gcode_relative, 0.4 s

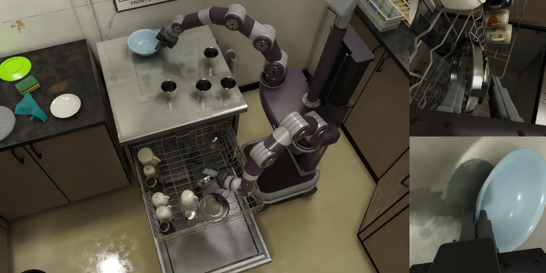R 554 -520 890, 45 -33 -83, 68 -48 56, 7. L 499 108 609, 60 -72 -36, 22 -29 93, 38. Base. Camera 753 857 2241, -16 -50 -85, -95 31 0

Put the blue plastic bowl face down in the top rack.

T1 G91 G1 X0.0 Y0.0 Z0.0 A0.0 B0.0 C0.0 S0.0
T2 G91 G1 X-1.5 Y0.7 Z-1.0 A0.5 B0.3 C0.1 S37.8
